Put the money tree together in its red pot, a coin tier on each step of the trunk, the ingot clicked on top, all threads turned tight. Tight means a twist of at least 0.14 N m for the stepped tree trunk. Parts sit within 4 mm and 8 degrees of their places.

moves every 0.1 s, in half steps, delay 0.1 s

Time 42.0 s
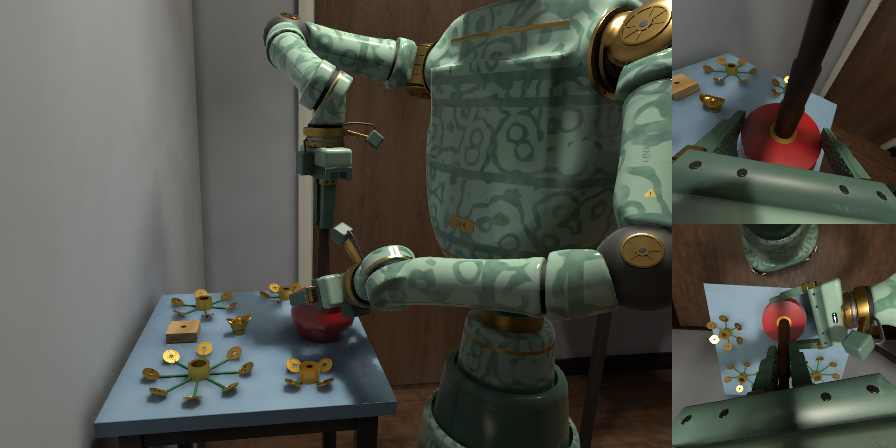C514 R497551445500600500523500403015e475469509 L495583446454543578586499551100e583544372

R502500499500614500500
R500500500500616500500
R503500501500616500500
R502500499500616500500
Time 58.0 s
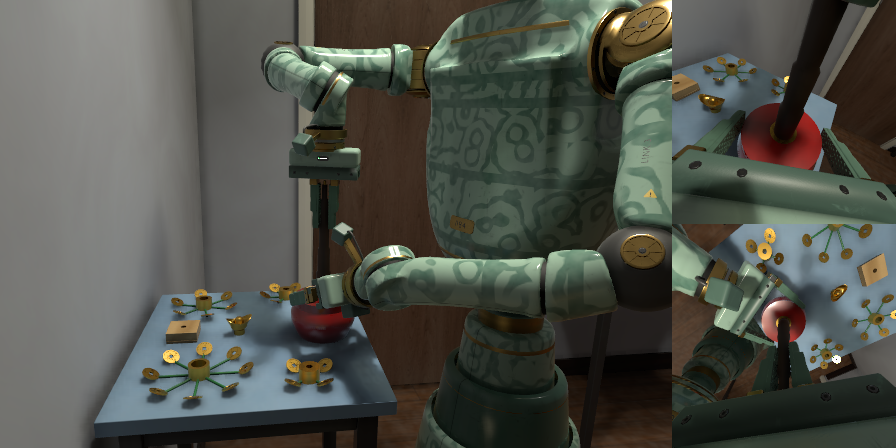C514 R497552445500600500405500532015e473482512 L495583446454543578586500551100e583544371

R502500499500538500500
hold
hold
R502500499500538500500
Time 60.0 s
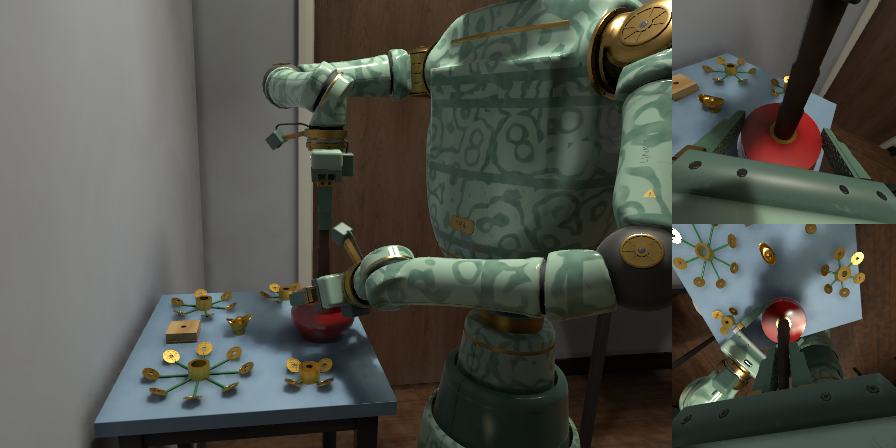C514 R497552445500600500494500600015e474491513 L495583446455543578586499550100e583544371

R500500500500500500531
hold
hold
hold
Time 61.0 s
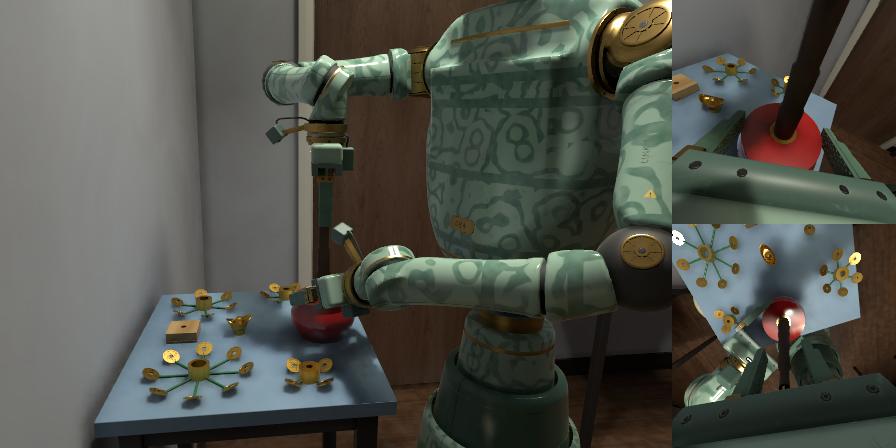C514 R497546445500600500494500600046e473487514 L495583446454543578586499551100e583544371

R489440496487478504500
R485462496485470505500
R484480495482466504500
R484486495480466505500
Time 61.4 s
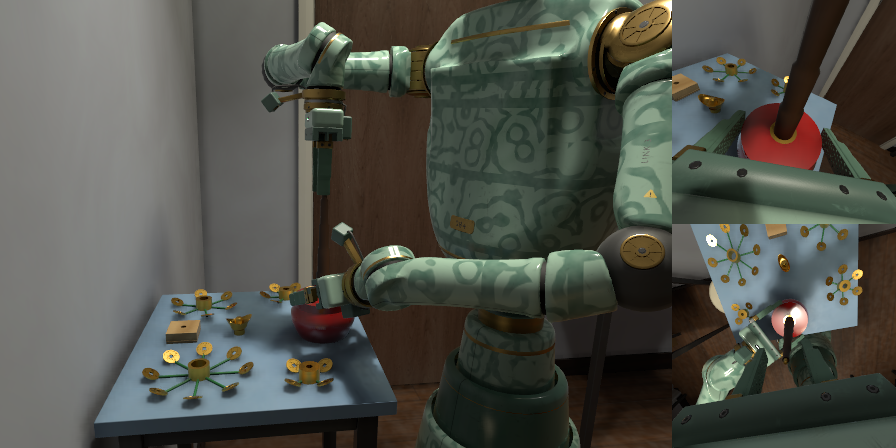C514 R495535444498599490476509597046e473483519 L495583446454542578586499551100e583544371

R485492496481466507500
R485494496481468507500
R484496495480468505500
R484498495480466505500
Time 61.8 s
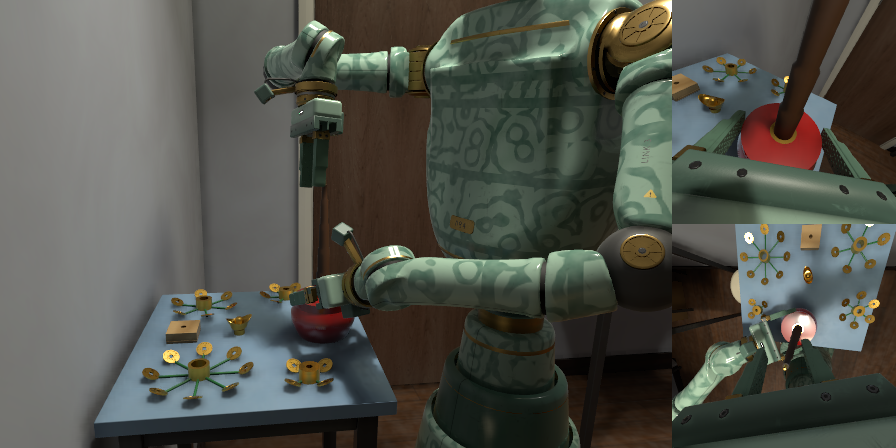C514 R491534443498596474451522584046e473484527 L495583446454542578586499551100e583544371

R484500495481466507500
R487500496481466507500
R487502496480468505500
R487502496480468505500
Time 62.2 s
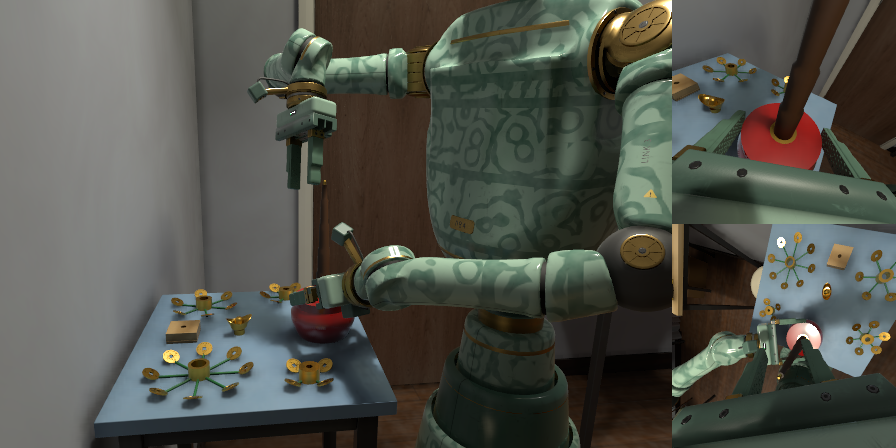C514 R488534442501593462433529569046e474488534 L495583446454543578586499551100e583544371

R487502496480468505500
R487502496481466507500
R487504497481466507500
R487504497480466505500
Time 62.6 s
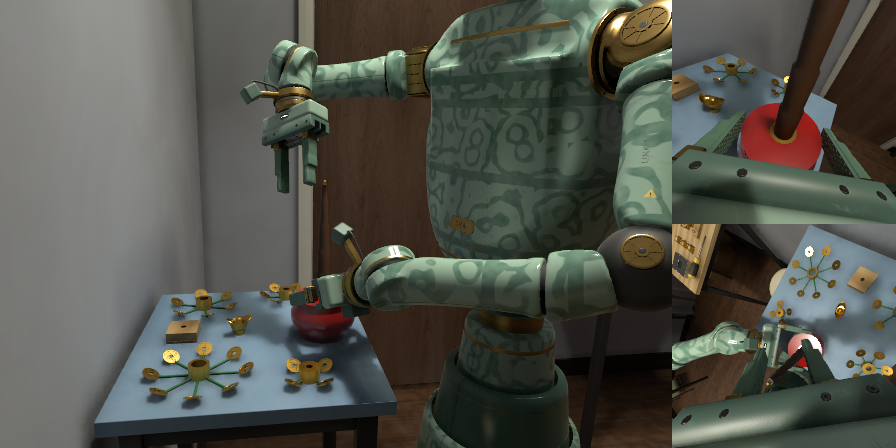C514 R485535441508587451418533546046e475491540 L495583446454543578586499551100e583544371

R487504497480466505500
R489504496480466505500
R490506498481468507500
R493508499481468507500
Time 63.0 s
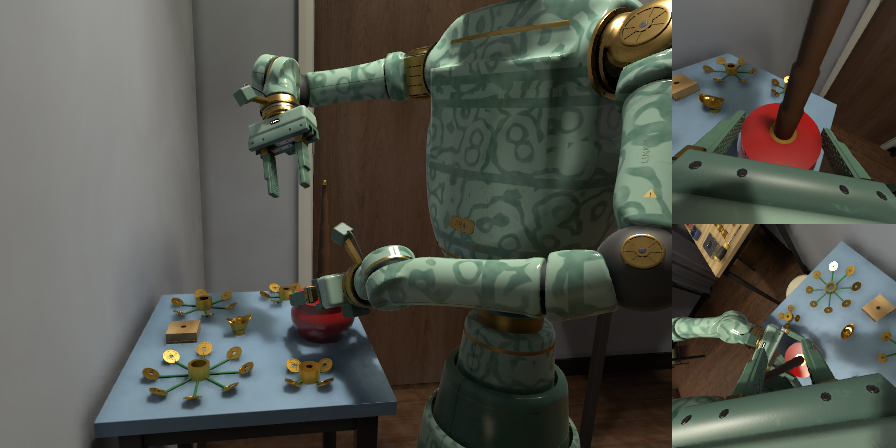C514 R483536440518580442408535520046e477495544 L495583446454543578586499551100e583544371

R494510501480466505500
R494512501482466504500
R495514503480466505500
R499514503481466507500
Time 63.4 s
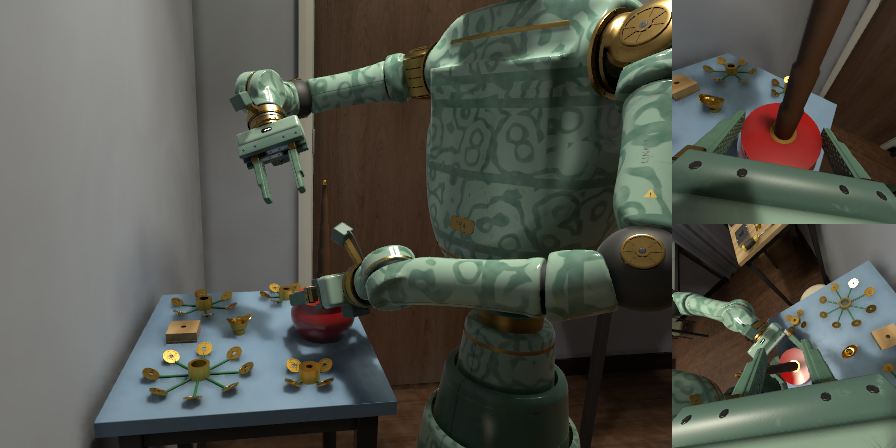C514 R481538440531572437406531489046e478499546 L495583446454543578586499551100e583544371

R500518504481466507500
R502522504481468507500
R503526505480466505500
R506528508480466505492
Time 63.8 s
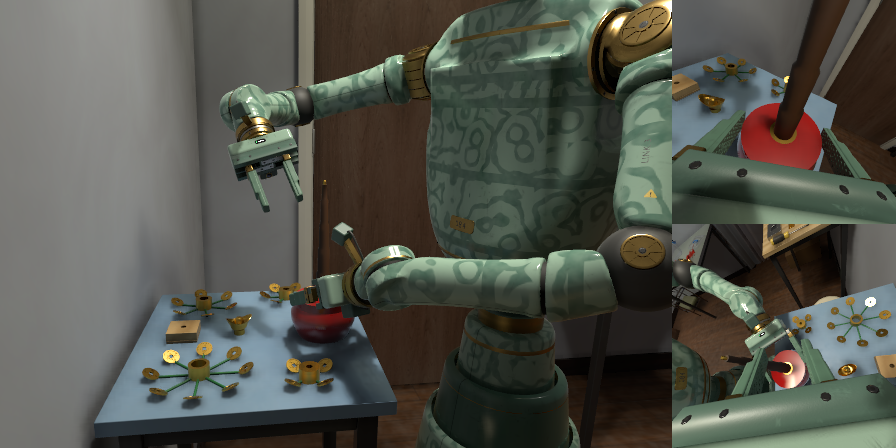C514 R481542441541566436409525467046e479504545 L495583446454543578586499551100e583544371

R510532511480466505500
R513538512481466507500
R518546513481466507500
R524554517481466507500
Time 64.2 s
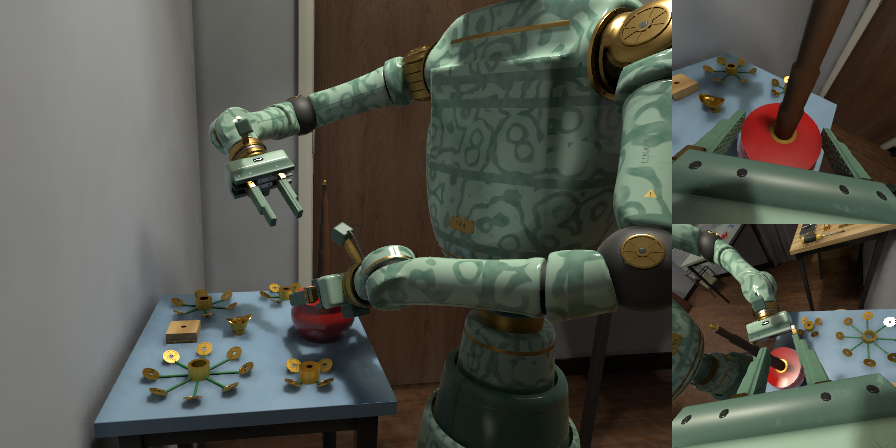C514 R483549443554559439419515443038e480509543 L495583446454543578586500551100e583544371

R530566521481468507500
R537574524483470506500
R538572521487476504500
R531558518490482503500
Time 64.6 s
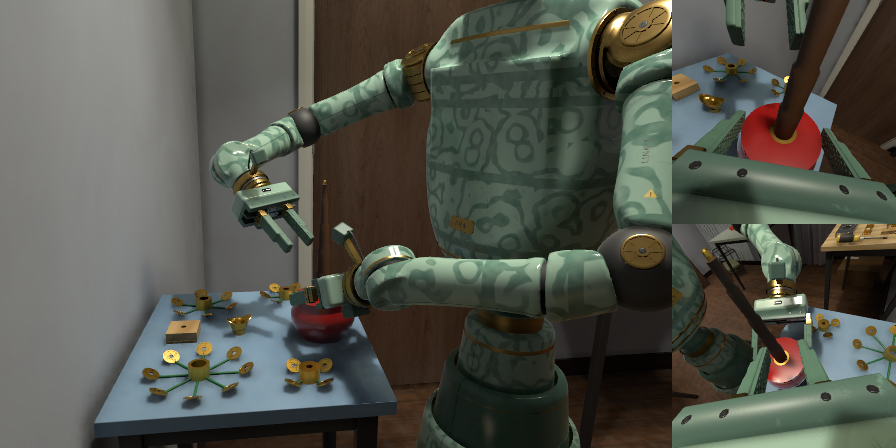C514 R489563447564554445434503425038e483517541 L495583446454543578586500551100e583544371

R521534512
hold
R501500502501500502500
hold
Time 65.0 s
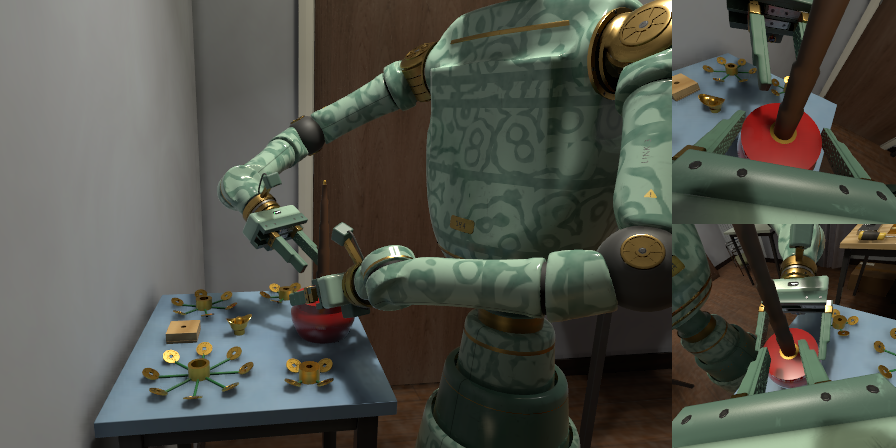C514 R492569449567553447438500421038e484519541 L495583446454543578586500551100e583544371

R501500497
R511508490
R522516482
R530524476
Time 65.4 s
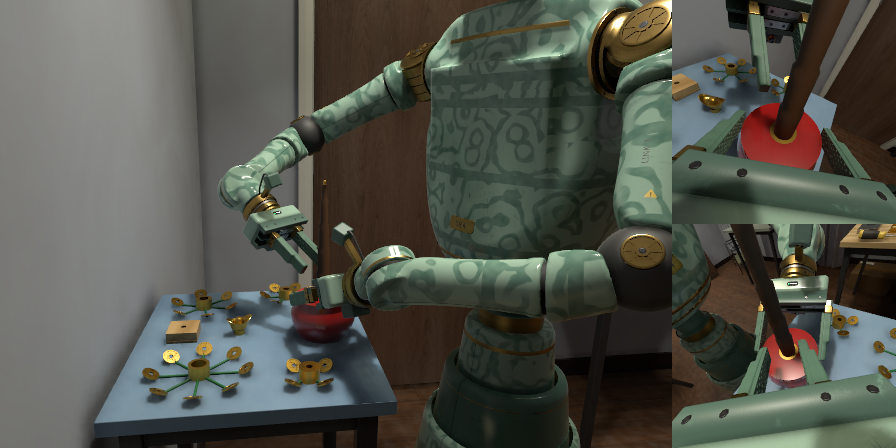C514 R494571448567553448438500421038e484520540 L495583446454543578586500551100e583544371

R533526472
R531526473501500502500
R527522478
R516514487
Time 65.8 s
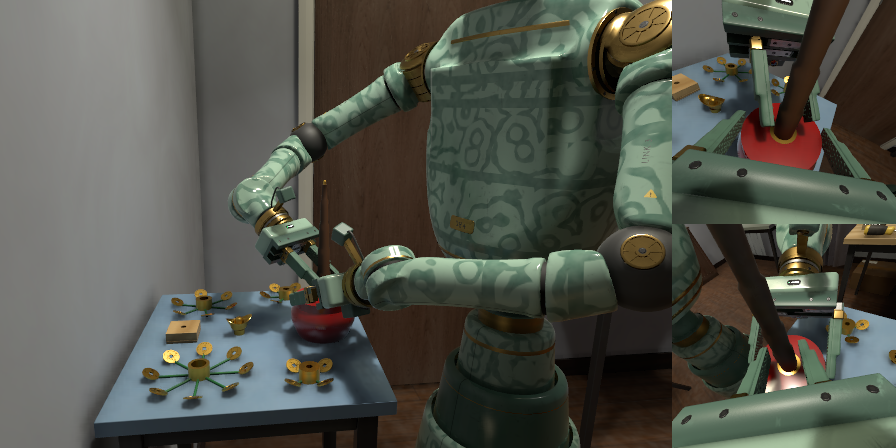C514 R500576442566554448438500421038e486524536 L495583446454543578586500551100e583544371

R507504496
hold
hold
hold
R500500500500500500462
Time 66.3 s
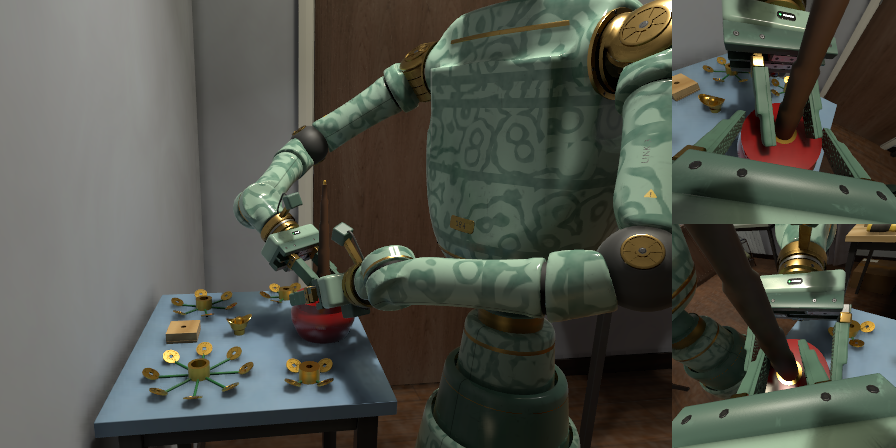C514 R502577441566554448438500421038e486524535 L495583446454543578586500551100e583544371

hold
hold
hold
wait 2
R499498498500506500500
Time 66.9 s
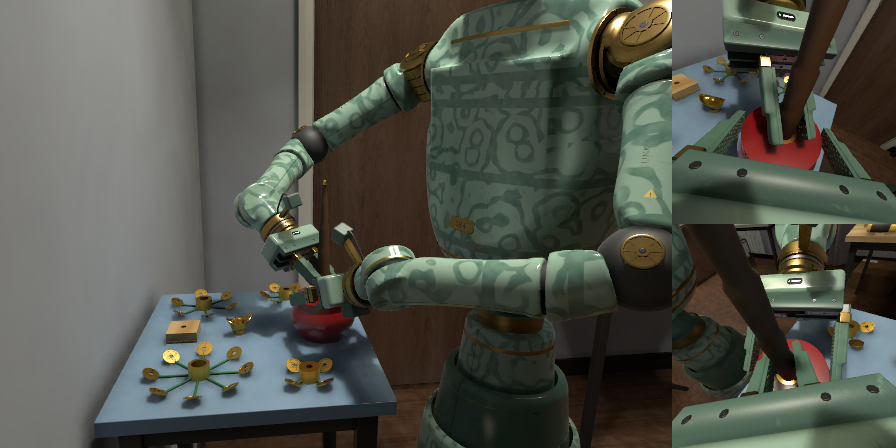C514 R501577441566554448438499421024e486524535 L495583446454543578586500551100e583544371

R499500498500514500500
R498500496502520499500
R498500496502520499500
R498500496502516499500
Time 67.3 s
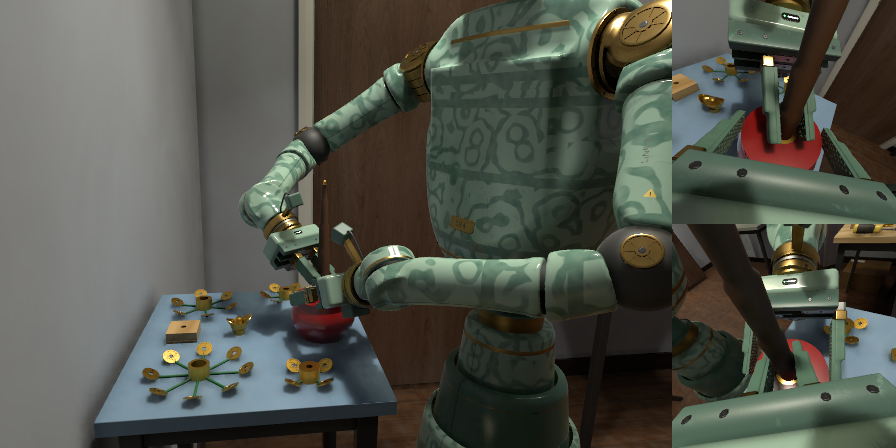C514 R501577441559554440429499429023e487525539 L495583446455543578586500550100e583544371

R499500498502512499500
R500500500500500500500 L500500500500500500500
hold
hold
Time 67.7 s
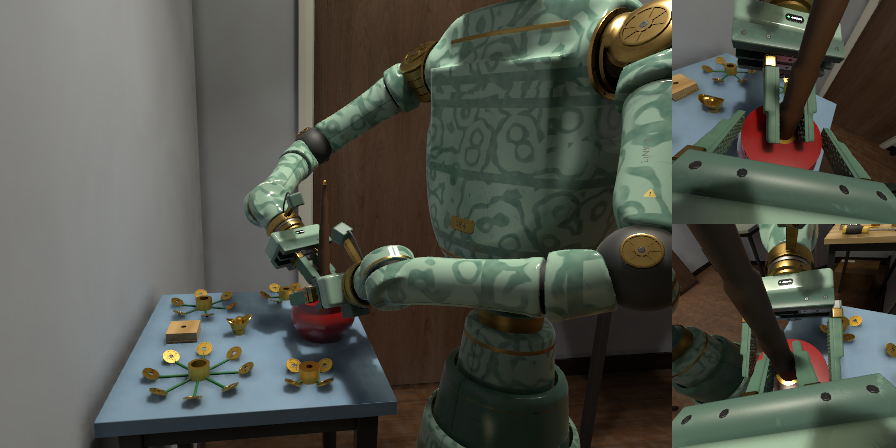C514 R501577441559553439429499430023e488525540 L495583446455543578586500550100e583544371

hold
hold
R500500500500500500514 L500500500500500500510
hold
hold
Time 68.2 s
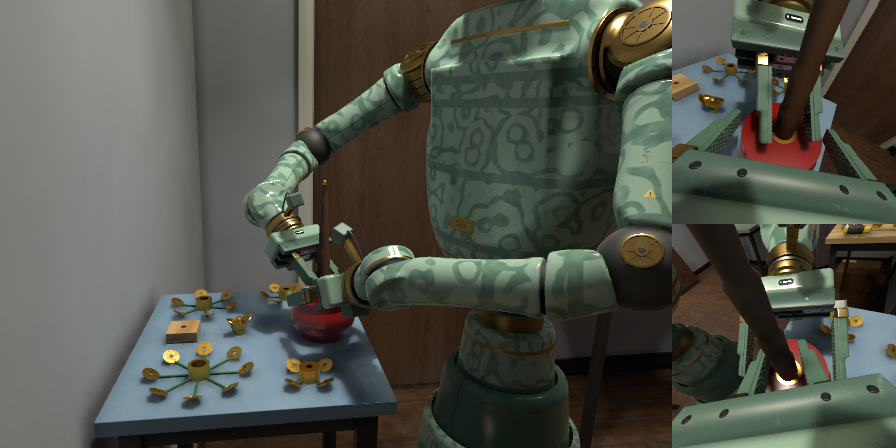C514 R501577441559553439429499430037e488525540 L495583446454543578586499551110e583544371

L505488493
L509474482500500500495
R495492507 L505464466499496498500
R484482517 L496462453499490498487
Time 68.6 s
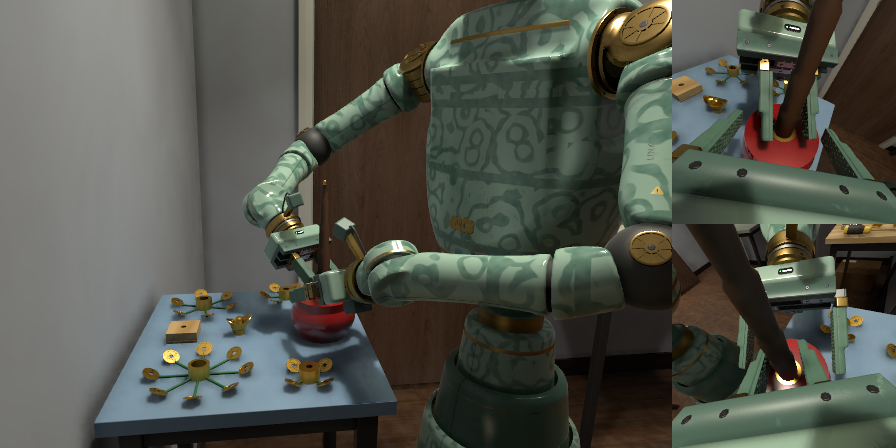C514 R501577441559553439429499430037e488525540 L496579442454543578586499551105e585541368

R470470533 L478470437496482496500
R458460546500500500503 L455484424495474494486
R455460545 L436500418494468492500
R464466536 L424514420491464491487
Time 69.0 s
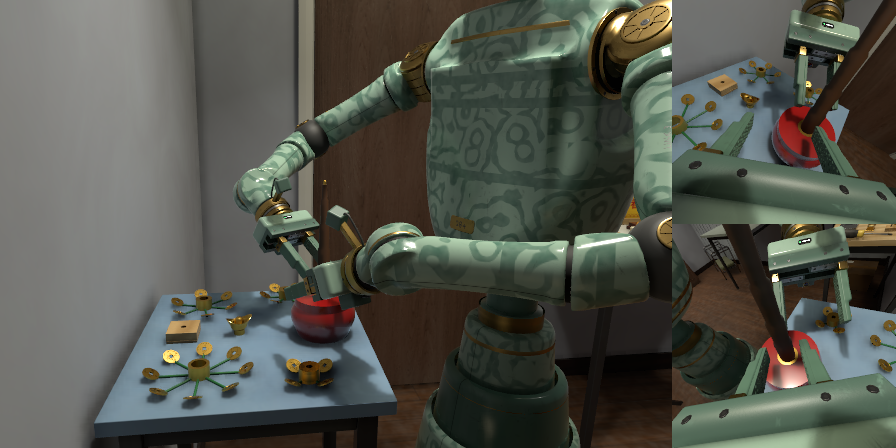C514 R492569450559554439428499430040e487519547 L486576425442549565574498568066e585537363

R479478521 L414522427491462491500
R492490511 L409530434491462491488
L406534442491462491500
L407536448491462491492
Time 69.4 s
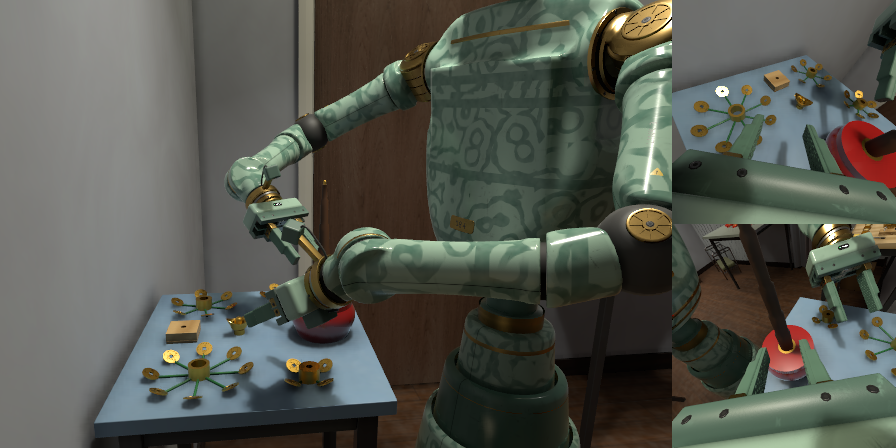C514 R490567452559554439429499430040e486517549 L468582412431556545553498585045e575537367

L418534456492466493500
L432528467493472495500
L456518479494482496500
L480508492
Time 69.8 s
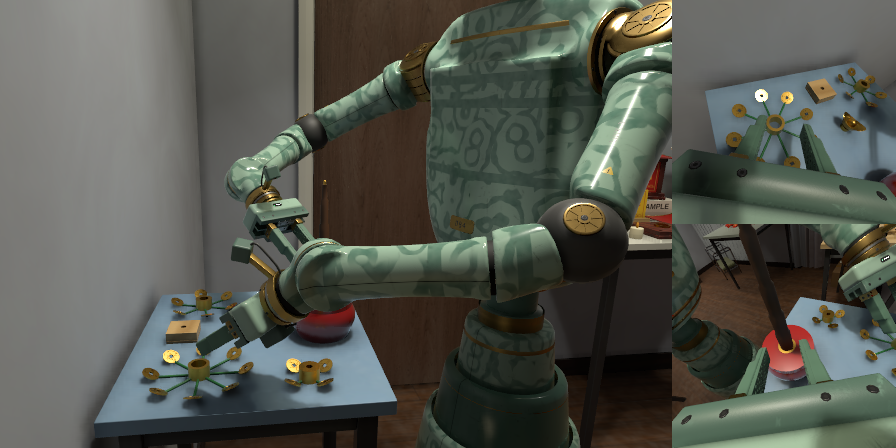C514 R490567452559554439429499430040e486518549 L456587406427560531539499592045e565537376

L495502498
hold
hold
L496506502500498500500
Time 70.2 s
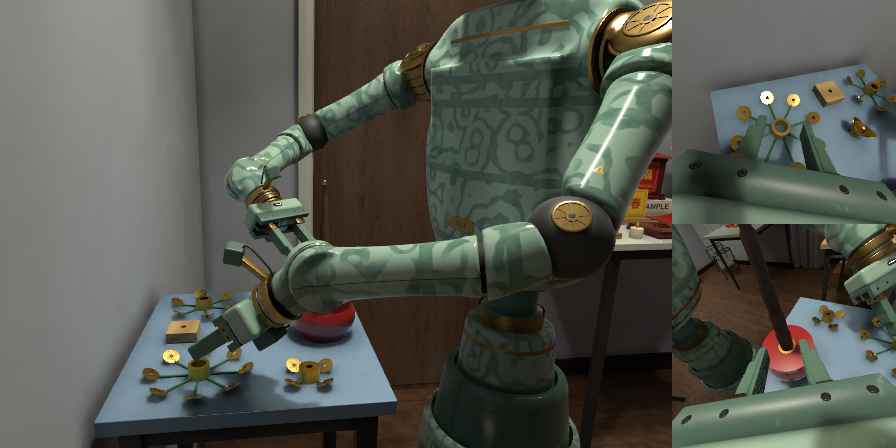C514 R490567452559554439429499430040e486518549 L455587405426561530538500592045e565537377

L493518504
L487528506501498502500
L486534507
L485534505
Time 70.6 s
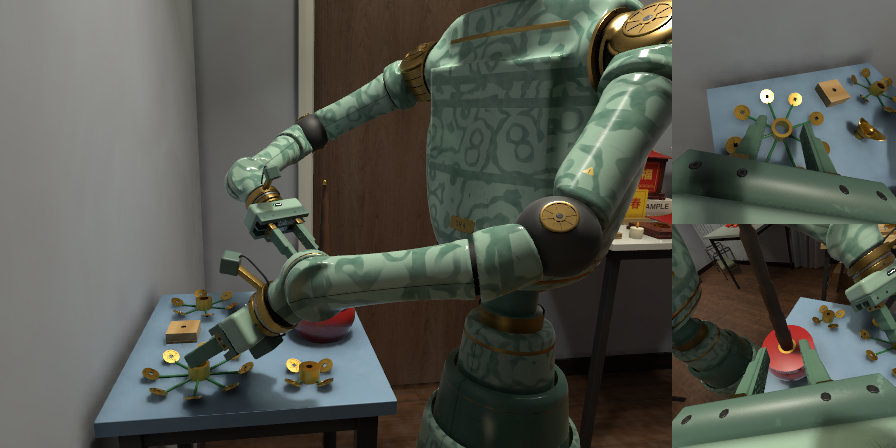C514 R490567452559554439429499430040e486518549 L452593407426560530537500593045e562537381

L485530505
L490520503
L496510502
hold
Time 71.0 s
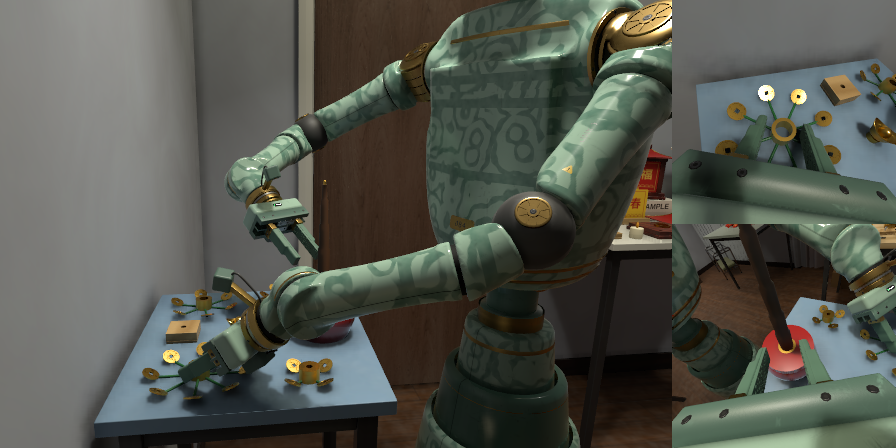C514 R490567452559554439429499430040e486518549 L451597407426560530537500593045e558537386

hold
hold
L500500500500500500480
hold
hold
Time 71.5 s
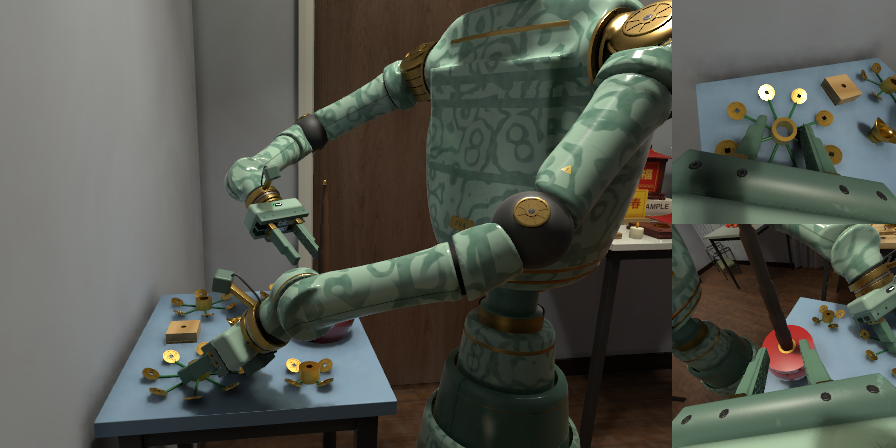C514 R490567452559554439429499430040e486518549 L450597407426560530537500593045e558537386

hold
hold
hold
hold
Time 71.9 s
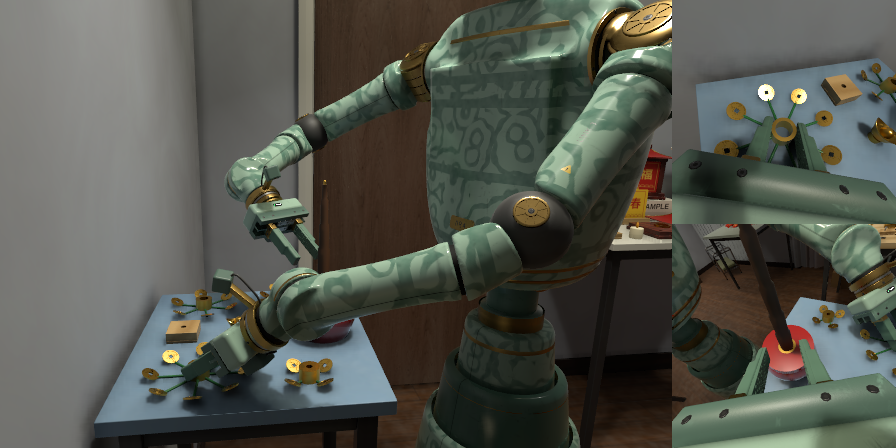C514 R490567452559554439429499430040e486518549 L450597407426560530537500593030e558537386

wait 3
R487496509500508500500 L503480501
R470494517503518501503 L506460504500502500500
R457494526504526500500 L512436510500508500500
R450496530503532501500 L520422517500514500500
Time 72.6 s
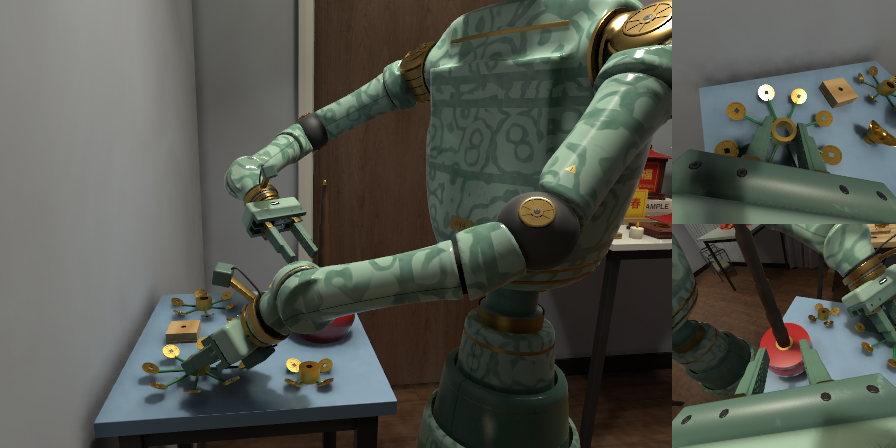C514 R486566454553555435423500436043e487516553 L451592407426560530538500593030e560536381

R442502531504536503500 L526414521500518500500
R439508530505538502500 L531410522500522500500
R438514529504538500500 L535408525500526500500
R439520526504538500500 L537406529500528500500
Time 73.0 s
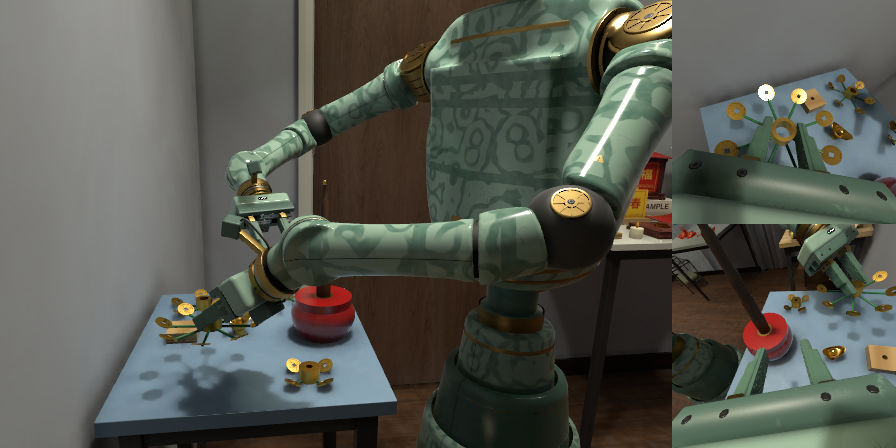C514 R474567460535557426409501458043e491514561 L456574412430560539549501587030e564531370

R439524526505538502500 L538404530502530499500
R437526527505538502500 L540402531502530499500
R438530524505536502500 L543402532500530500500
R437532522505538502503 L546402533500530500500
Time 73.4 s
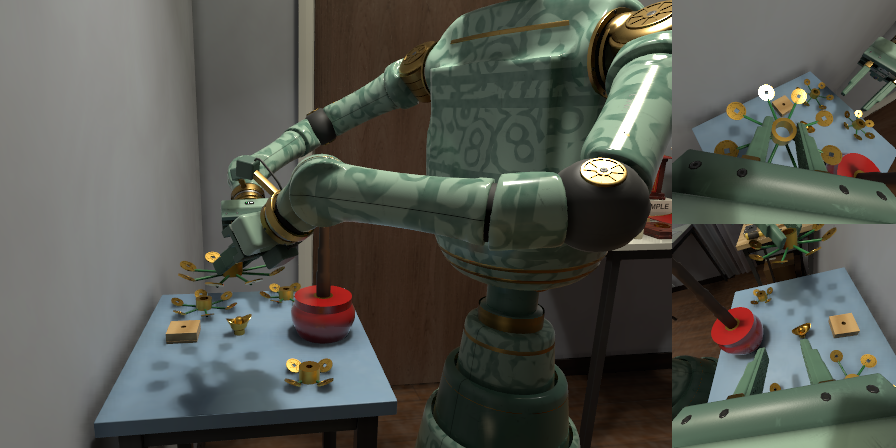C514 R459573466512560421401502486043e493514564 L465552418441560554567500574030e564522362

R440536523505538502500 L546406533502530499500
R440538523505538502500 L546408533502530499500
R439540521505536502500 L548410534500530500500
R443538520504534503500 L548418534500528500500
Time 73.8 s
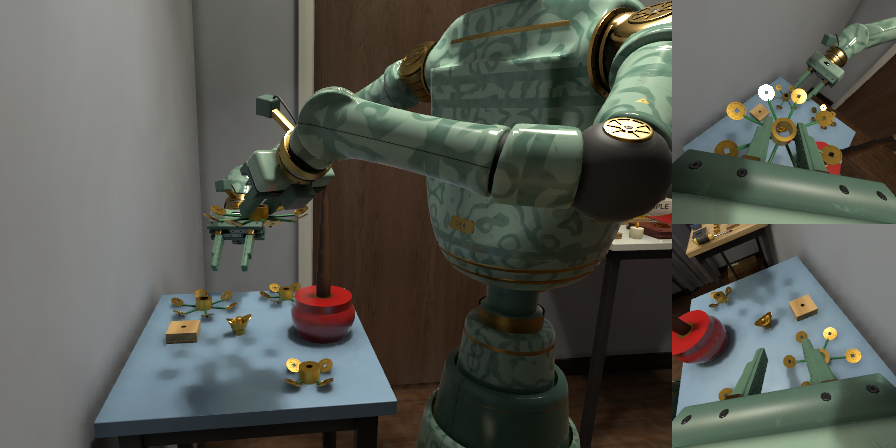C514 R448580470493562422401501510046e494516563 L474536424452561563580500561030e563513357

R455532518504528503500 L541436529500524500500
R469524513504522503500 L531454522503518501500
R483512506503512501500 L518474513
hold
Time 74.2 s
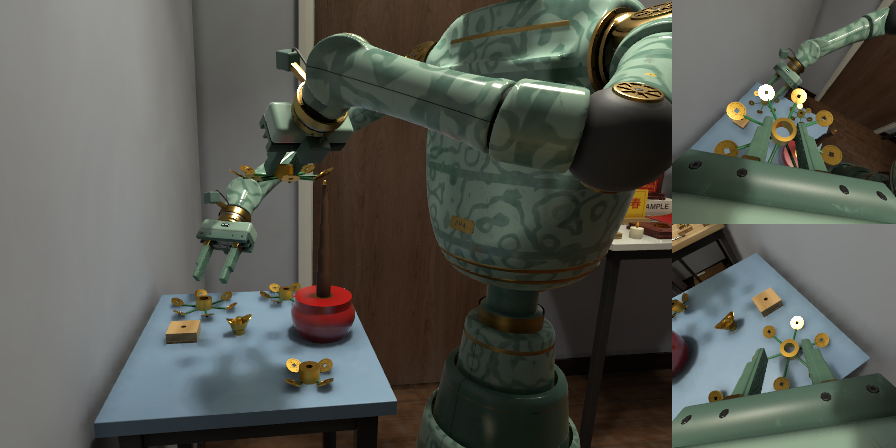C514 R439586473478564426404500528046e494518562 L481524430461560570588500548030e562508355

hold
hold
hold
L512498514
